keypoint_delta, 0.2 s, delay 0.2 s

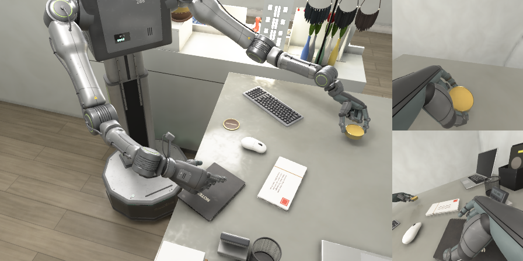R 58 855 697, 52 62 59, 75 0 -66, 62, tips 18 1 148, 18 110 149, 7 52 89, -12 48 79, -26 46 71. L 659 886 949, -2 74 -68, -100 0 3, 43, tips 17 -16 148, 18 -100 149, 8 -53 75, -11 -50 68, -26 -49 62. Camera 944, 0 69 73, 100 -1 0

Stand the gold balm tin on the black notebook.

R500500500497500503503500497t500500500i500500500m500500500r500500500l501500500 L498497500515500499486500500t501487499i501513500m500500500r499498499l500499499
